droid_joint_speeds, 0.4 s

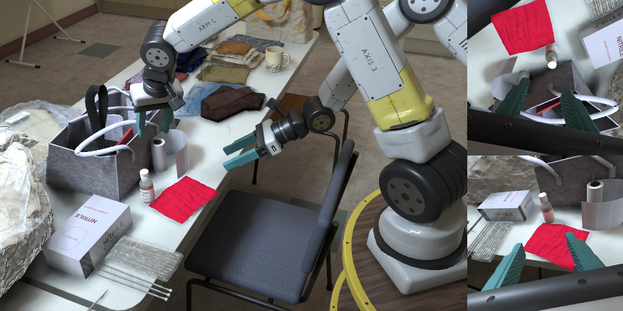R joints -31 56 12 107 137 33 6, 510 400 153, 21 85 -48, 96 -27 -5, 64. L joints 20 26 -34 95 29 40 -61, 532 585 266, 34 13 -93, -15 99 8, 50. Camera -373 639 829, 78 -22 -59, -28 -96 -1

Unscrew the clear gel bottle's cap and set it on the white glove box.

[-0.49, 0.48, -0.18, -0.74, 0.60, -0.19, -0.10, 0.42, 0.22, 0.45, 0.27, -0.63, -0.47, 0.54, -1.23, 0.54]
